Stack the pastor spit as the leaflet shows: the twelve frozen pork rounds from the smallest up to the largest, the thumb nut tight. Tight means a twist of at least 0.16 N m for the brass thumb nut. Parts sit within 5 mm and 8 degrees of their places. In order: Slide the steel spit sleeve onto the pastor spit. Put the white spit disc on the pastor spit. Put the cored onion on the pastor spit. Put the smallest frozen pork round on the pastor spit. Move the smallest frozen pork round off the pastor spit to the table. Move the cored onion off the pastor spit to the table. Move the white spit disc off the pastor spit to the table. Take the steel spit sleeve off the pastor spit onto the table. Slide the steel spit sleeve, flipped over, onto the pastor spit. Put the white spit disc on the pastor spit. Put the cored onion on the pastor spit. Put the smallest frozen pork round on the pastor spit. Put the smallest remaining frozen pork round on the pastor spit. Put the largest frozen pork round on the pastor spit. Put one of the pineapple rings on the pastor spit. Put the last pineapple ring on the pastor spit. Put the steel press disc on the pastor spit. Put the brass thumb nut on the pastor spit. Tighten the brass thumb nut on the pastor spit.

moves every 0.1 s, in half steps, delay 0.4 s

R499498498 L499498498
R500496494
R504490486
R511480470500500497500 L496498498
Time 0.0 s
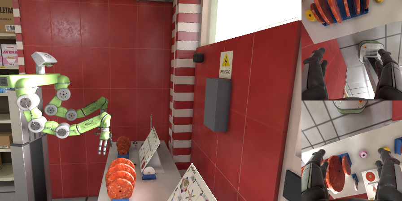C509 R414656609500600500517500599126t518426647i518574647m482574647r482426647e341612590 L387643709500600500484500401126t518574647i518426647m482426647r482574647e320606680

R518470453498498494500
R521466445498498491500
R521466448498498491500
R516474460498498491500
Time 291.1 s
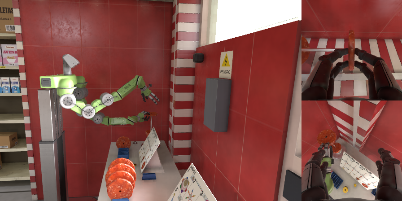C509 R502573692545577546571500430126t518426647i518574647m482574647r482426647e411561635 L493622747562497578499400497008t519511646i518487645m482488645r482512645e376618701

L496502498
L497506500
L497514500
L496520498500500500500t499476486i500535479m500534480r500466479
L497526497t500491496i500513495m500513495r500487495
L499530498498500501500t500501500i500500501m500500501r500501500
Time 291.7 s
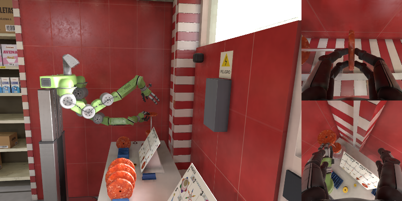C509 R502573692545577546571500430126t518426647i518574647m482574647r482426647e411561635 L493622747562497578499400497008t519511646i518487645m482488645r482512645e376619701

L497546500491500508500t500501500i500499500m500499500
L498562501480500514500t500498499i500500499m500501500r500498499
Re503496500 L498566501473500521500t500498499i500500499m500500499r500498499e510498502
L500560503471500522500t500501499i500498500m500499499r500501499
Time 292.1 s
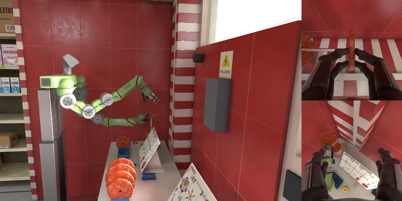C509 R502573692545577546571500430126t518426647i518574647m482574647r482426647e411561635 L493627747562498578499400498009t519512646i518487646m482487645r482512646e377620701

L501560504471500522500t500506500i500494501m500495500r500506500
L503560503471500522500t500505500i500496500m500497500r500505500
L501558502477502520500t500505500i500495500m500494500r500505500
L498556501483502514500t500503500i500498500m500495500r500503500
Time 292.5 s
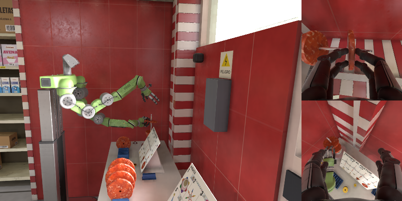C509 R502573692545576546571500430126t518426647i518574647m482574647r482426647e411561635 L493640747561514578509401510013t519514646i518485646m482485646r482514646e378620702

L497544500488500508500m500496501r500502501
L497528497m500499501
L493514492i500501500m500501500
L490506488m500503500
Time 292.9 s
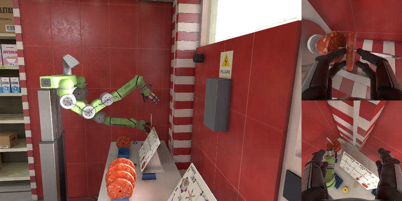C509 R502573692545576546571500430126t518426647i518574647m482574647r482426647e411561635 L494654748558537573524407529023t519519646i518480646m482480646r482519646e381617703

L488506486i500502500
L488506486
L490508488
L488508486i500502500
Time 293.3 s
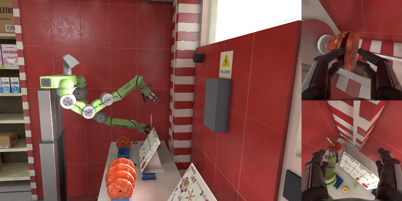C509 R502573692545576546571500430126t518426647i518574647m482574647r482426647e411561635 L493661748556543571527410533028t519521646i518477647m482476647r482521647e382617703

L480502477i500503500m500502500
L474494470i500501500
L474486470
L479482476i500499500
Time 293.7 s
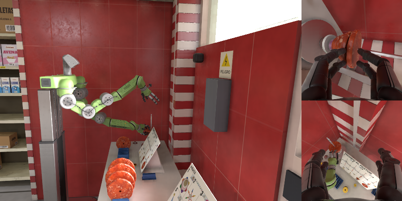C509 R502573692545577546571500430126t518426647i518574647m482574647r482426647e411561635 L491663745556543571527410533027t519521646i518478647m482478647r482521647e380618702

L487488485
hold
Lm500499500
hold
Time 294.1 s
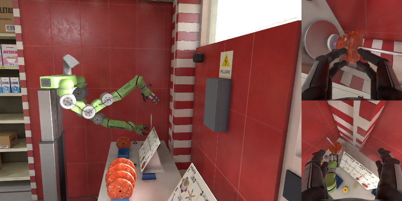C509 R502573692545577546571500430126t518426647i518574647m482574647r482426647e411561635 L487663740557543570527410533025t519521646i518480647m482479647r482521647e376620701

hold
hold
L490492495496496501500e507482499
L485486492490492503500
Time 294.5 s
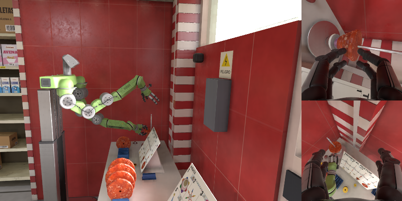C509 R502573692545577546571500430126t518426647i518574647m482574647r482426647e411561635 L486661738556543571527410533026t519521646i518479647m482479647r482521647e374620700

L473482487480488504500
L457484481472484508500t500499501i500501500m500501500r500499500
L449480480470482508500t500497499i500506498m500506498r500494498
L445482482470482508500t500499500i500501500m500501500r500499500
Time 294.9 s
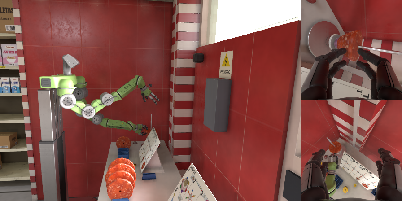C509 R502573692545577546571500430126t518426647i518574647m482574647r482426647e411560635 L485661738555544571527410535026t519521646i518479647m482479647r482521647e374619700

L442484484469480510500r500501500
L439486484469480510500
L439488484468480509500
L439488487468480509500
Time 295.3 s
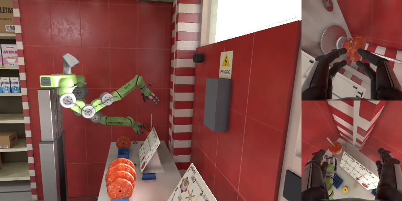C509 R502573692545576546571500430126t518426647i518574647m482574647r482426647e410560635 L479658735548556568526417550025t519521647i518480647m482479647r482520647e371615700

L439490487469480510500
L439492487469480510500
L439494487468480509500
L438494490468480509500e482488510
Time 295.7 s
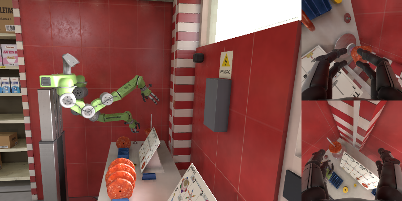C509 R502573692545577546571500430126t518426647i518574647m482574647r482426647e411560635 L465656731534575557522435573023t519520646i518481647m482480647r482520646e366612701

L440496488469480510500e485498510
L441498490469480510500
L444500490468480509500
L447504490468480509500
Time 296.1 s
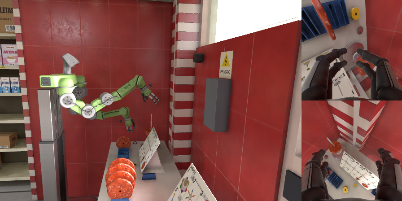C509 R502573692545577546571500430126t518426647i518574647m482574647r482426647e411560635 L453655728524586545515451586023t519520646i518480647m482480647r482520646e361609703

L451508492469480510500
L458510494469482510500
L473512497475486508500
L486512499483490504500
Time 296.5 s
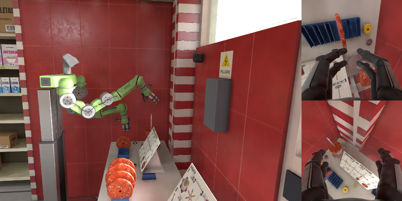C509 R502573692545577546571500430126t518426647i518574647m482574647r482426647e411560635 L439655725512596524503475597023t519520646i518480647m482480647r482520646e355607705

L494506500491494502500
hold
hold
hold
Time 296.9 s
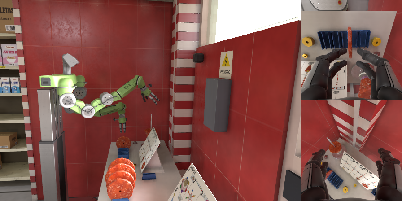C509 R502573692545576546571500430126t518426647i518574647m482574647r482426647e411560635 L431657723505600504491496600023t519520646i518480647m482480647r482520646e353604707

L497512497
L499526498
L502542499
L503554500
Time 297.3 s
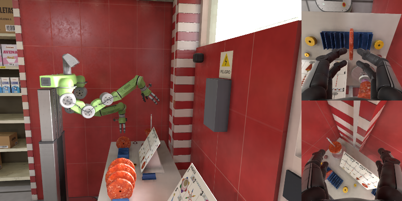C509 R502573692545577546571500430126t518426647i518574647m482574647r482426647e411560635 L430658723503600501489500599023t519520646i518480647m482480647r482520646e353604707

L502552499
L500538497
L499530498
L499524498t500498500i500502500m500502500r500498500
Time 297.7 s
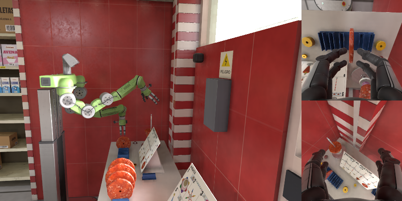C509 R502573692545576546571500430126t518426647i518574647m482574647r482426647e411560635 L431665723503600501489500599023t519520646i518480647m482480647r482520646e353606707

L499518498t500496499i500507498m500508498r500494498
L499510498t500499500i500502499m500502499r500498500
L499504498t500496499i500507498m500507498r500494499
Lt500501501i500498501m500498501r500501501
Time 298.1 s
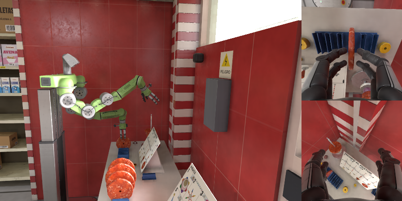C509 R502573692545576546571500430126t518426647i518574647m482574647r482426647e411560635 L431674723503600501489500599023t519520646i518480647m482480647r482520646e353610707

Lt500501501
Li500496501r500503501
hold
Lt500497500i500503500m500503500r500498500
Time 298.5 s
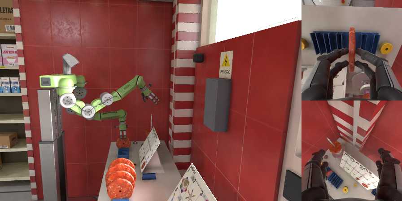C509 R502573692545576546571500430126t518426647i518574647m482574647r482426647e411560635 L432676723503600501489500599014t519516646i518486645m482486645r482515646e354611707

L497500497t500495500i500505500m500505500r500495500
L497502497t500494500i500505500m500505500
Lt500495500i500505500m500506500r500495500
L497500500t500494498i500508497m500509497r500492497
Lt500482490i500527486m500527485r500474486
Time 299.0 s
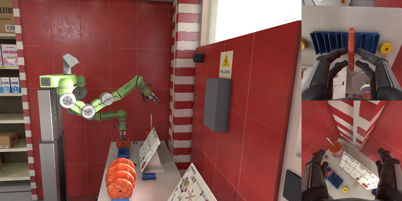C509 R502573692545576546571500430126t518426647i518574647m482574647r482426647e411560635 L432676723503600501489500599019t519518647i518482647m482483647r482518647e353611707

Lt500471482i500541472m500541472r500460473
Lt500468479i500544467m500544467r500457468
L499496498i500544468r500457469
L499486498m500543468
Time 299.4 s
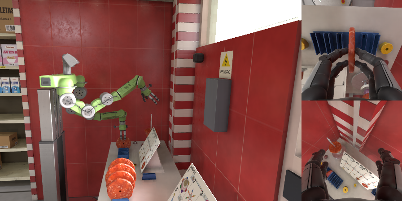C509 R502573692545576546571500430126t518426647i518574647m482574647r482426647e411560635 L432676723504600501489500599011t519513647i518486647m482486648r482514647e353612707

L497472500
L498450504503500500500r500458470
L501432510507498499500
L511430525519496497500
